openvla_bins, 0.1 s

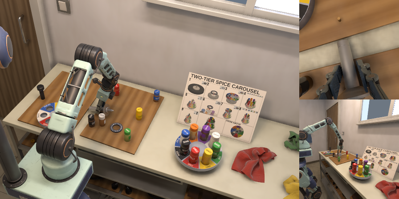R -285 50 1766, -31 63 71, 35 -62 70, 36. Base. Camera 1302, 6 -73 -68

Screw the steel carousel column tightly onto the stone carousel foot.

128 128 128 128 128 128 32 128 128 128
